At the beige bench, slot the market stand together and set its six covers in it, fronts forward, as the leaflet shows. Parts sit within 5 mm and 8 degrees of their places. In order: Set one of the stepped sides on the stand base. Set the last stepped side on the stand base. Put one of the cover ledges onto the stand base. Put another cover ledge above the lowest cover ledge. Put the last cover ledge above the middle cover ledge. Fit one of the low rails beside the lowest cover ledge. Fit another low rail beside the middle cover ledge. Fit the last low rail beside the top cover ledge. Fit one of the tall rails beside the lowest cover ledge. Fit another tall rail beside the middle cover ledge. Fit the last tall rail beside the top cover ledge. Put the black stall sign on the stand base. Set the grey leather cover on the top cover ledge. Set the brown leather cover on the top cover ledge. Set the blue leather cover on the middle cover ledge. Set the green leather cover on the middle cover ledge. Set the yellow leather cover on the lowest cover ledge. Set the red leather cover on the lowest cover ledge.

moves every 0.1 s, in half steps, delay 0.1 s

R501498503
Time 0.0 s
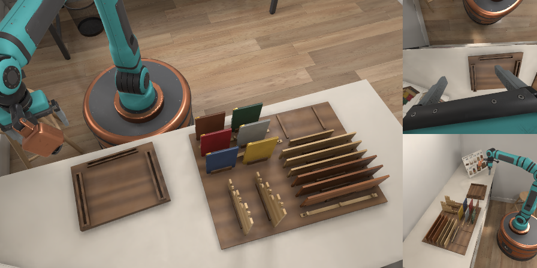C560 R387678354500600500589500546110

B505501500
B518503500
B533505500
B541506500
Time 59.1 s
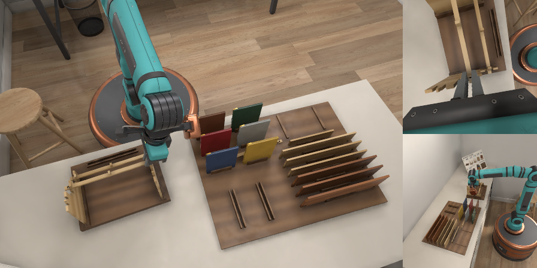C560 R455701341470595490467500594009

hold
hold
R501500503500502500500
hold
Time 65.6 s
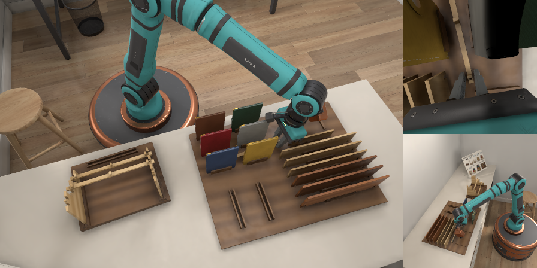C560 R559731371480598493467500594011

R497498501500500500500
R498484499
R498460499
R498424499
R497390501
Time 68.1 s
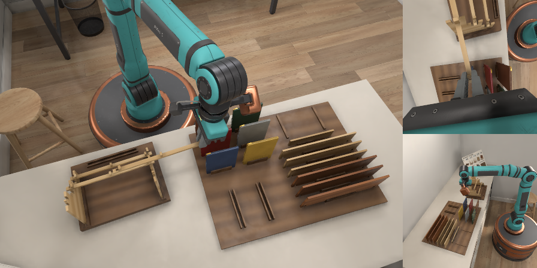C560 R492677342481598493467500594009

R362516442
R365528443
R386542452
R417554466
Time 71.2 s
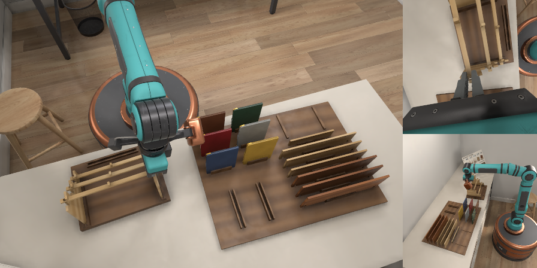C560 R460689328480598493467501594009

hold
hold
R498494504
R498490504
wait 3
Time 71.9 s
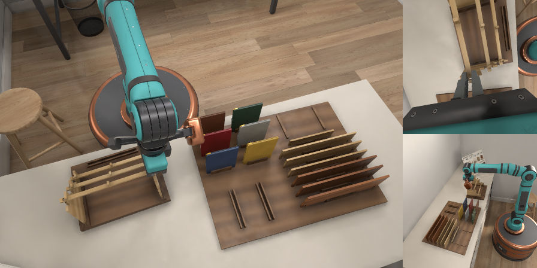C560 R459688328480598493467500594009

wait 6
R499500502
R499504502
R499508502
R499512502
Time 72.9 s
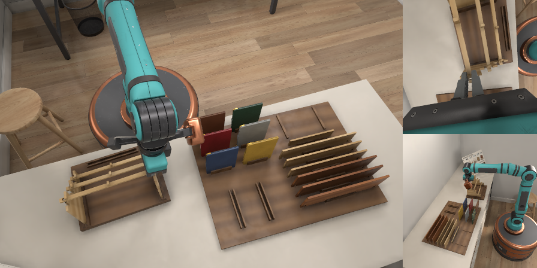C560 R459689328480598493467500594009

R499512502
hold
hold
hold
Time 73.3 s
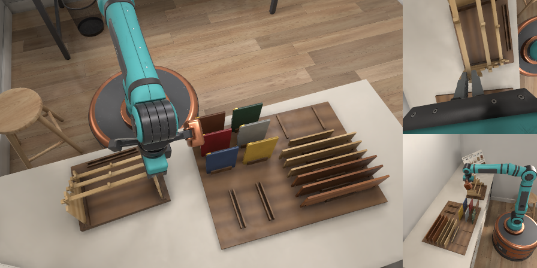C560 R459691328480598493467500594009

hold
R500500504500502500511
hold
hold
R499498502
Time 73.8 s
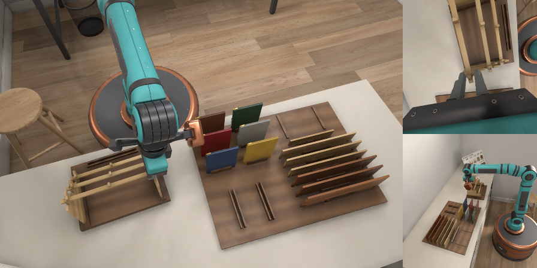C560 R459691328480598493468500595020

R499486502
R499466502
R511444505
R532426511
R563426519501500498500
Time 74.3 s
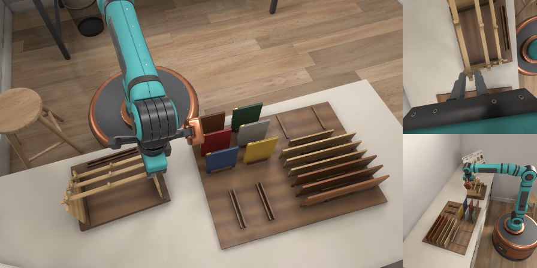C560 R460686328480598493468500595020

R595440528502500496500
R618462535502500494500
R631480538502502494500
R637494540502502494500
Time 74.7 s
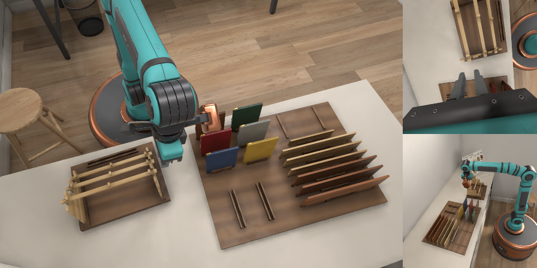C560 R472677332482598494468500595020

R641504542503502493500
R641512542501502492500
R639516541502504490500
R639520541502504490500
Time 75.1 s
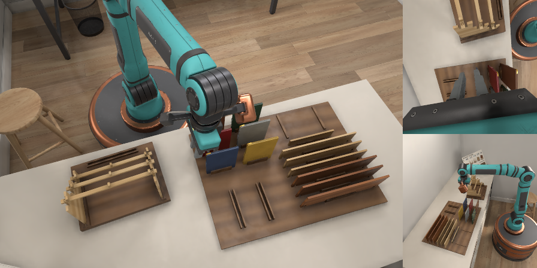C560 R494677338484599495469500595020

R639522541504504491500
R639524541504502491500
R637526540502502490500
R638530538502502490500
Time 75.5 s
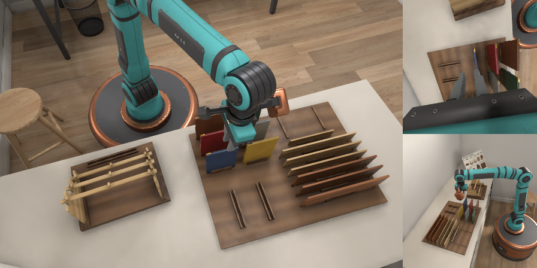C560 R516680344489599496471500596020

R635532540502504490500
R635534540504504491500
R635536540504504491500
R633538539504502491500
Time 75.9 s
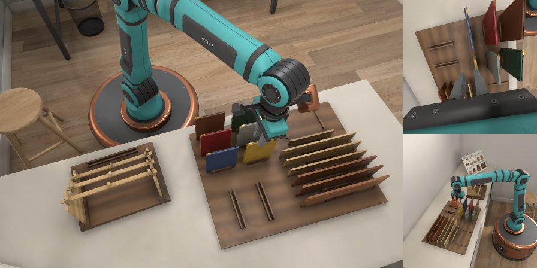C560 R537685350493600497473501596020

R633544539501502492500
R630550535501502492500
R628556537501502492500
R620568534
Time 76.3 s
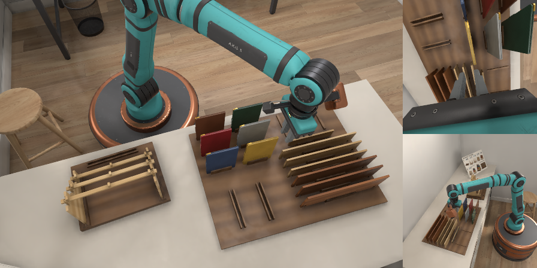C560 R561693357497600499474501597020

R610578532502502494500
R589584525
R560582518502500496500
R534562512
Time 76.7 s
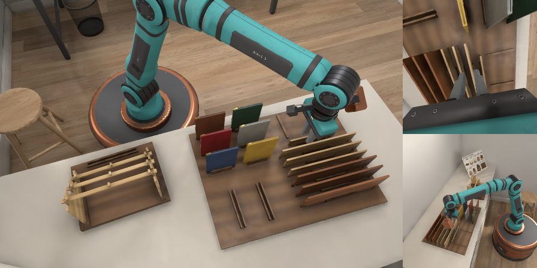C560 R577704361499600500475500597020

R513536505
R504516502
hold
hold
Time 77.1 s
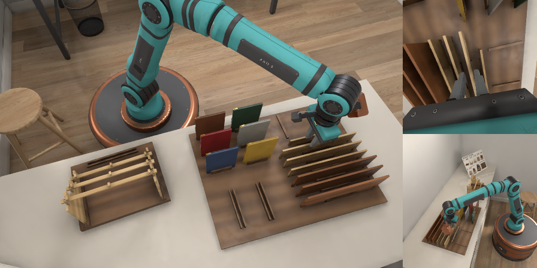C560 R581712362500600500475500597020

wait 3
R497496501
R496496500
hold
R496496500
hold
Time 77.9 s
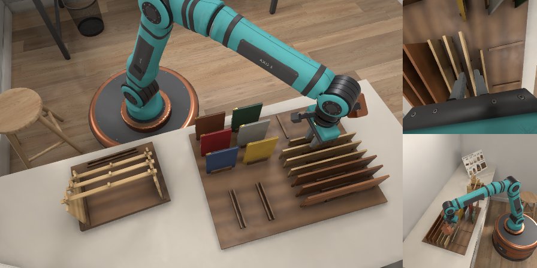C560 R581712362500600500475500597020

hold
R497518501498500499505
R497538501
R498550499
R498548499500502500500
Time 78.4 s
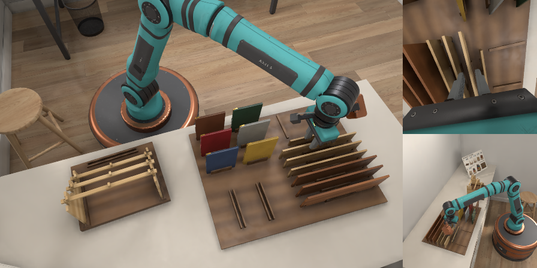C560 R581716362500600499475501597025

R498530499
R497514501
hold
hold
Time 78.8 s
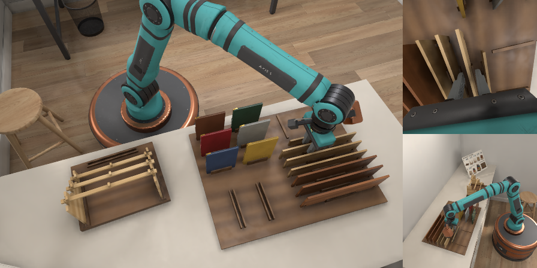C560 R581721362500600499476501597025

hold
R497498501500500500475
hold
hold
hold
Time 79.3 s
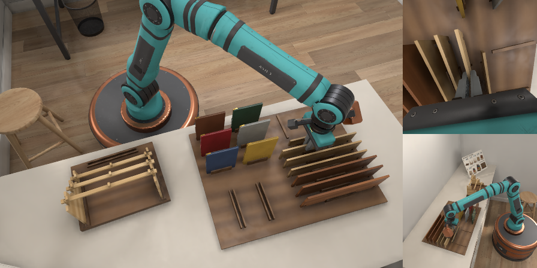C560 R581721362500600499476500597005

R497492501
R497472501
R497446501
R497410501
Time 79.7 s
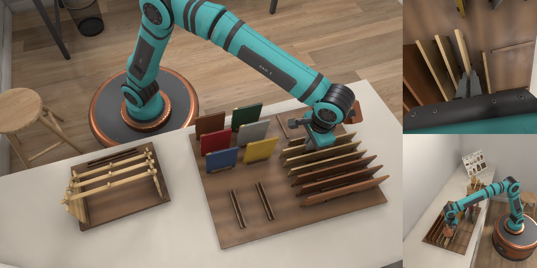C560 R581720362500600500476500597005

R497380501
R497362501
R493354501
R483354500
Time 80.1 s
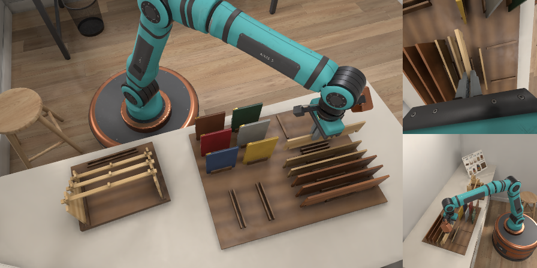C560 R581702362500600499476501597005

R468356498
R446366495
R422382494500498500500
R395412492
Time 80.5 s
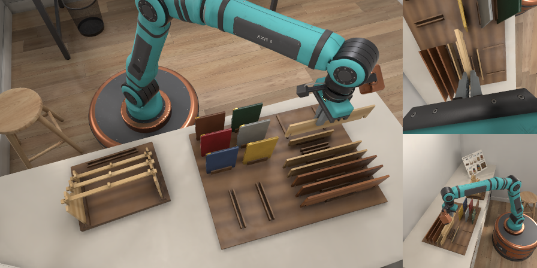C560 R576680361500600499476501597005

R375442490
R361472487
R356490487500498500500
R354500488
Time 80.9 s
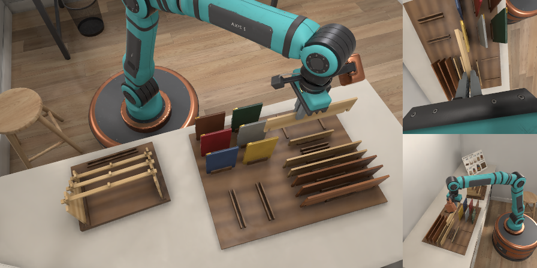C560 R554671359500600500475501597005

R352504487
R352506487500498500500
R353506486
R353508486499498502500
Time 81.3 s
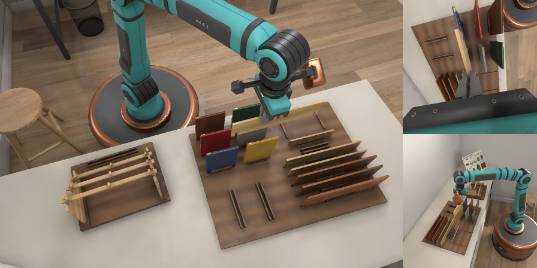C560 R534672357501600500473500596005

R353508486499498502500
R352506487
R354506488500496500500
R354506488
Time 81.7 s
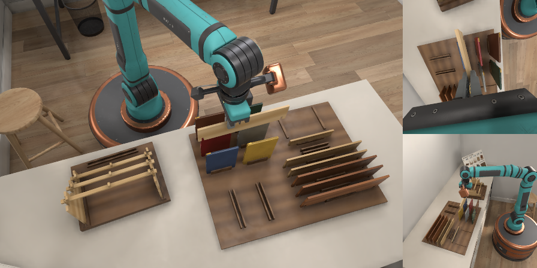C560 R508674354501600500472500596005

R354508486
R353508486499498502500
R353508486
R352508487499498502500
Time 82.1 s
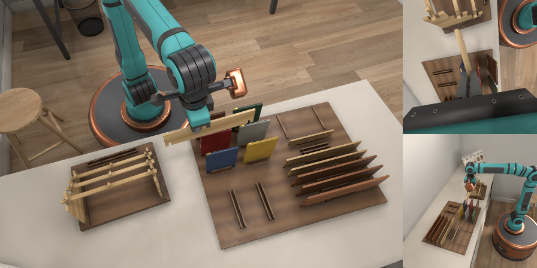C560 R485676352501600500471500596005

R354508488499498502500
R354510486
R354514486499498502500
R354518486
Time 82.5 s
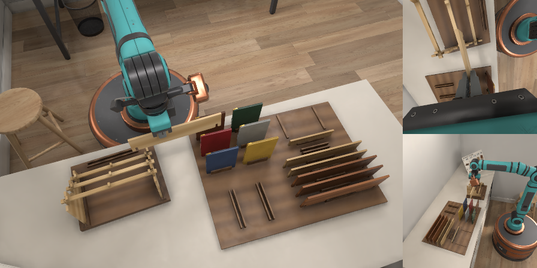C560 R465677350501600500470501595005

R354520486499498502500
R356526487501498503500
R359532486
R361542487501498503500
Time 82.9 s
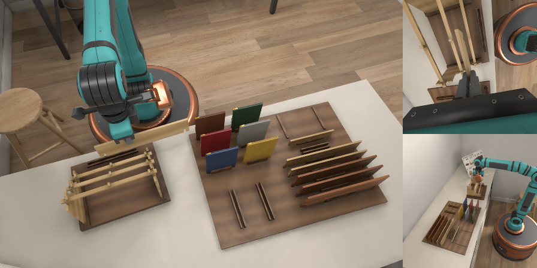C560 R443681348501600500468500595005

R364552488499498502500
R377570489
R393584491
R423588493
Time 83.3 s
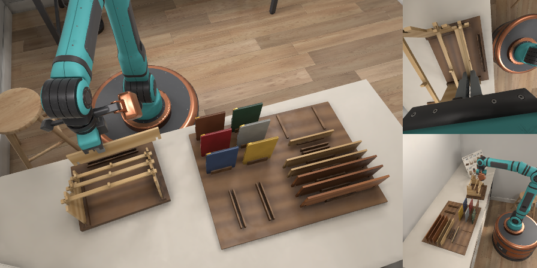C560 R422690346501600500467500595005

R452580496
R479554498
R493528501
hold
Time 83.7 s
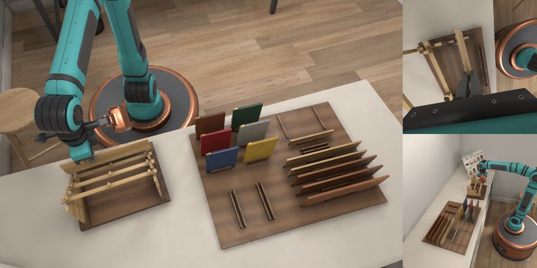C560 R414703345500600500467500595005

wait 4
R501498503
R503498503
hold
hold
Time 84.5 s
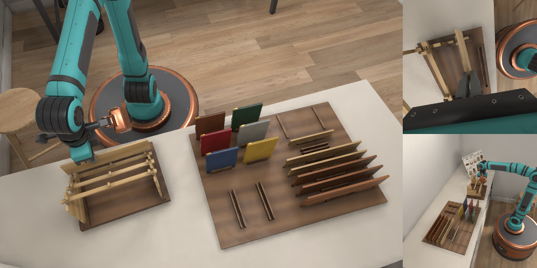C560 R414703345500600500467500595005

R501498503
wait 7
R502500501
R503504499
R502508496
R502510496
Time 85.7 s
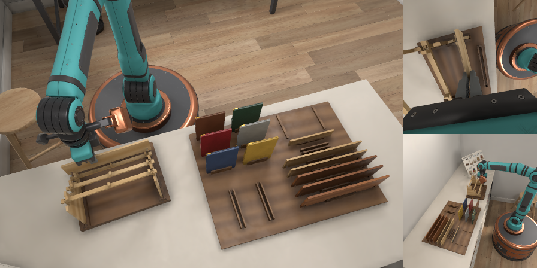C560 R414704345500600500467500595005

R501510498
R502510501
R502510501
R501512503
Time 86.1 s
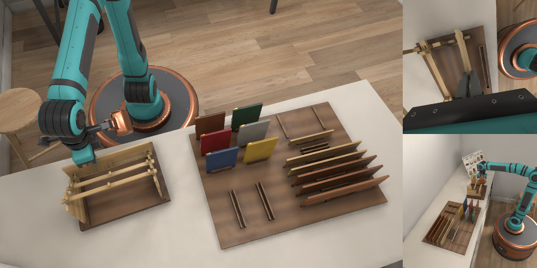C560 R414706344500600500467500595005

R499512502
R499512502
R499512502
R501512503
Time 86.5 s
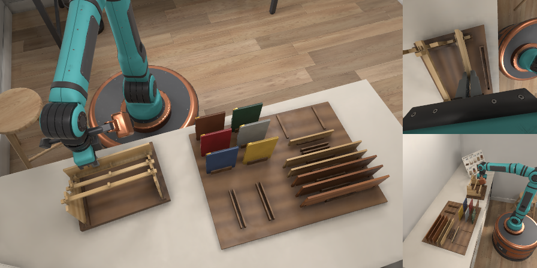C560 R414708344500600500467500595005

R501514503
R501514503
R501514503
R501512503
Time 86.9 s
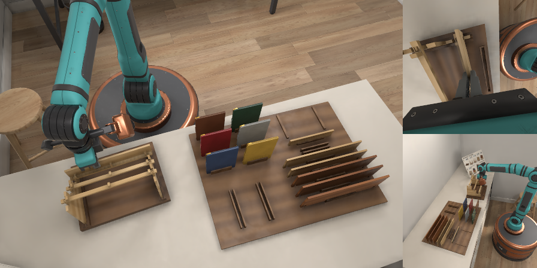C560 R415710344500600500467500595005

R499512502
R499512502
R499512502
hold
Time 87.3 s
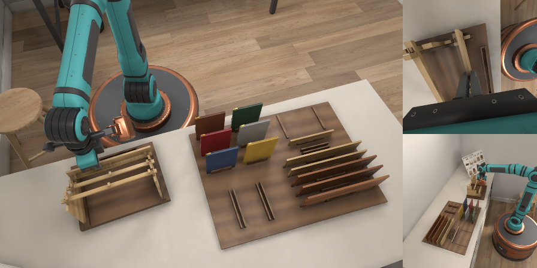C560 R414713344500600500467500595005

hold
hold
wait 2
R501498503500500500521
hold
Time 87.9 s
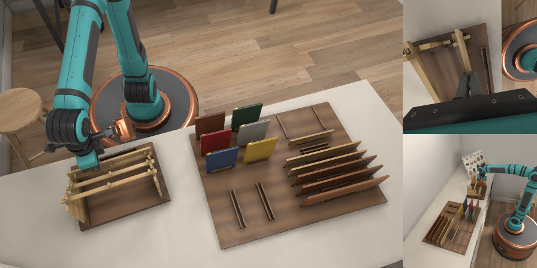C560 R414714344500600500467500595005

hold
hold
hold
R501484503
R501460503
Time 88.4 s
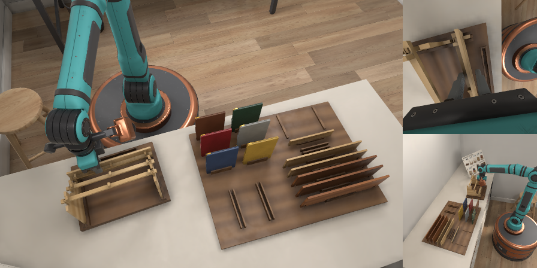C560 R414714344500600500467500595026

R516436502
R542420504
R578420506
R607430509
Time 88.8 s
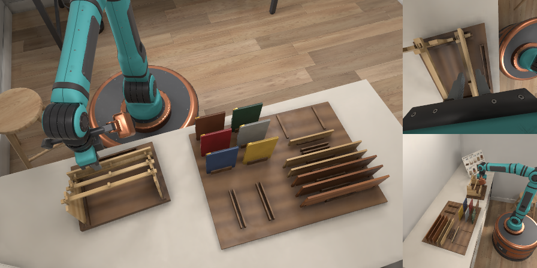C560 R418705344500600500467500595026

R629444511
R641458510500502500500
R647468510
R649474511
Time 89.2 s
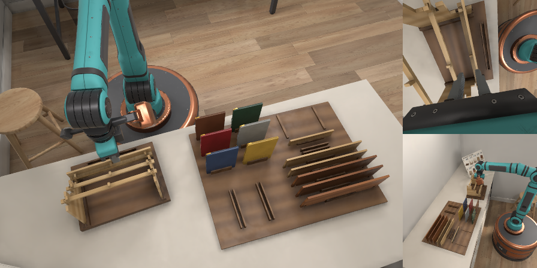C560 R435697345499600500468500595026

R651480511
R651482511499502497500
R653486512
R653488512499502497500
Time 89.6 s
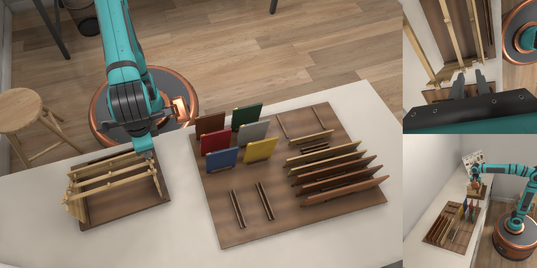C560 R458693346499600500469500595026

R653492512501502498500
R651492510501502498500
R651492510501504498500
R651492510
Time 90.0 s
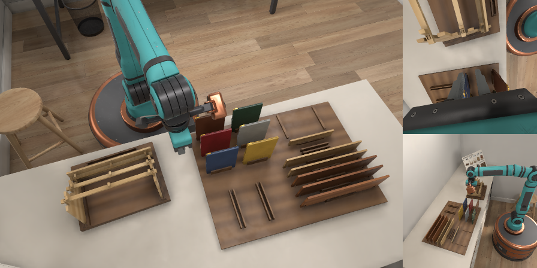C560 R485692348499600500470500595026

R651492511
R651492510501502498500
R651492510
R651494510499502497500
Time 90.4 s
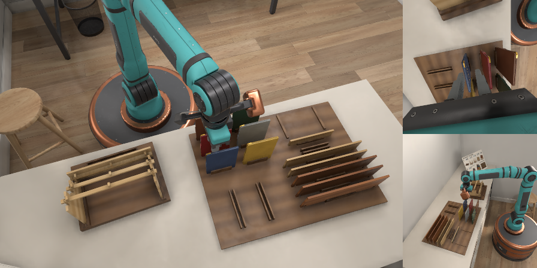C560 R506691349499600500471500596026

R651496510499502497500
R651498511
R651502510501502498500
R651506510501502498500
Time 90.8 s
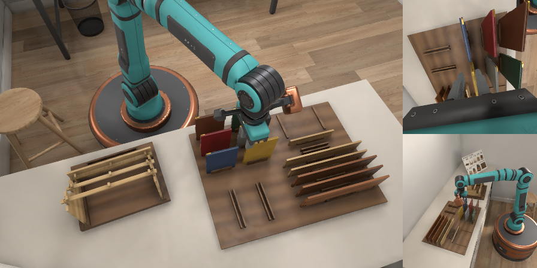C560 R530690351500600499472500596026

R650512509501504498500
R650518509
R647528510
R643538508
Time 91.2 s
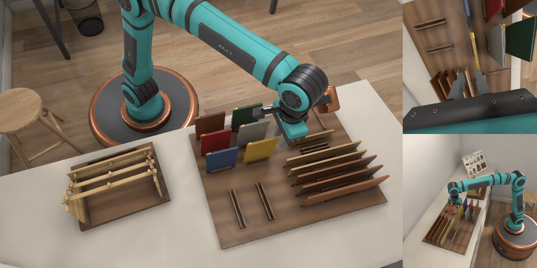C560 R554691352500600500474500597026

R633558508
R618578507
R590588506
R559586504
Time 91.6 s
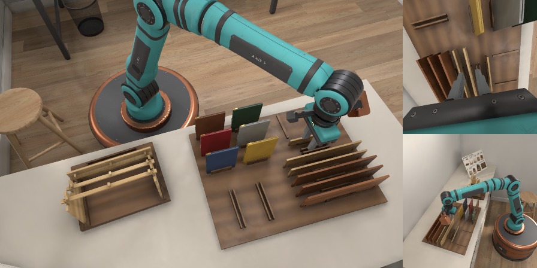C560 R576700353500600500474500597026

R529566503
hold
R502514501
hold
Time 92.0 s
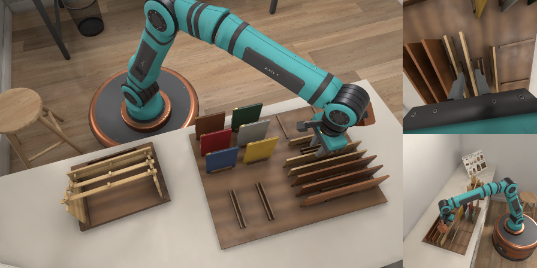C560 R583712354500600500474500597026

R500500500500502500500
hold
R497498501
hold
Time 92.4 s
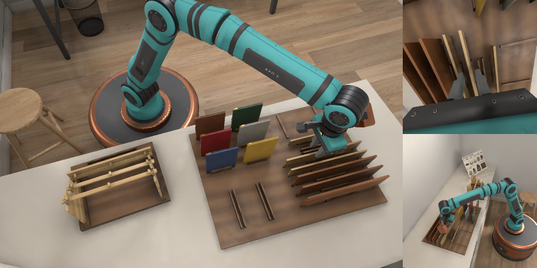C560 R584712354500600500475500597026

R496510500
R496532500
R496546500
R496548500
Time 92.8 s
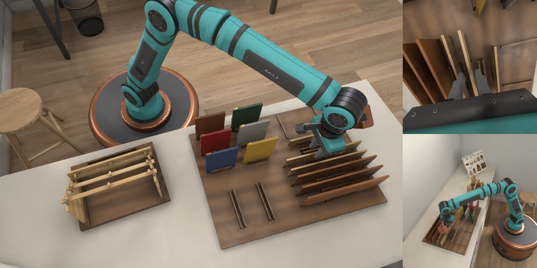C560 R583716354500600500475500597026

R497536501
R497520501
hold
hold
